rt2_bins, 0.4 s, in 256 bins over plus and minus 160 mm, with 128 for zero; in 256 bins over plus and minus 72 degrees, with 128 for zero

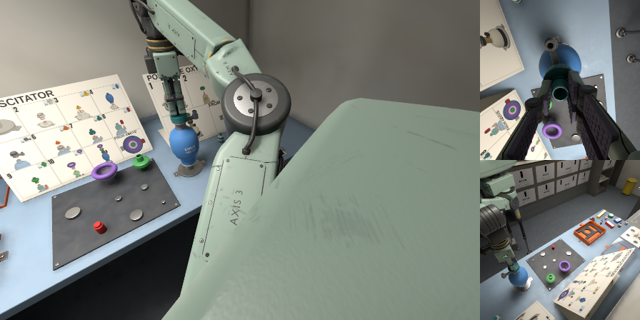R 660 -401 245, -1 0 -100, -83 55 0, 20. Base. Camera 204 -68 516, 43 -61 -67, -82 -57 0

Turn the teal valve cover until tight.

0 127 128 128 128 128 55 230 128 128 128
